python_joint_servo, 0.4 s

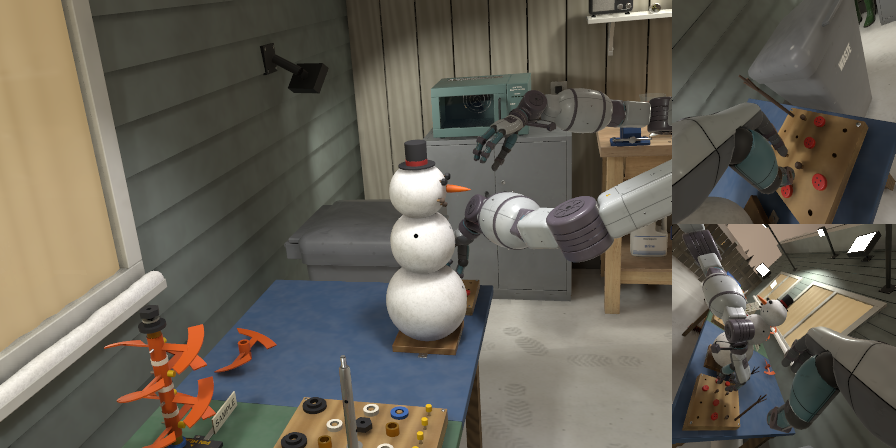R joints 50 67 -30 100 116 -45 -63, 718 -344 357, 46 32 -83, 33 80 49, 78, tips 21 9 153, 30 107 154, 6 107 154. L joints 79 13 -85 72 34 -56 37, 824 -106 60, 12 18 -98, -86 51 -1, 10, tips 21 -36 153, 23 -80 155, 9 -54 93. Torso joints 535. Base. Camera 484 1828 914, 31 -90 -32, -95 -30 -10
right.servo_j([0.880, 1.164, -0.524, 1.745, 2.032, -0.783, -1.101])
right.gripper.move(0.078)
right.move_thumb(0.021, 0.009, 0.153)
right.move_index(0.030, 0.107, 0.154)
right.move_middle(0.006, 0.107, 0.154)
left.servo_j([1.372, 0.234, -1.482, 1.262, 0.591, -0.978, 0.647])
left.gripper.move(0.010)
left.move_thumb(0.021, -0.036, 0.153)
left.move_index(0.023, -0.080, 0.155)
left.move_middle(0.009, -0.054, 0.093)
torso.move(0.535)
base.move(0.000, 0.000, 0.000)

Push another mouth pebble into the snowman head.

right.servo_j([0.880, 1.163, -0.524, 1.744, 2.033, -0.784, -1.102])
right.move_thumb(0.021, 0.008, 0.153)
right.move_middle(0.006, 0.106, 0.154)
left.servo_j([1.360, 0.229, -1.485, 1.250, 0.576, -0.966, 0.652])
left.move_thumb(0.022, -0.036, 0.153)
left.move_index(0.023, -0.079, 0.155)
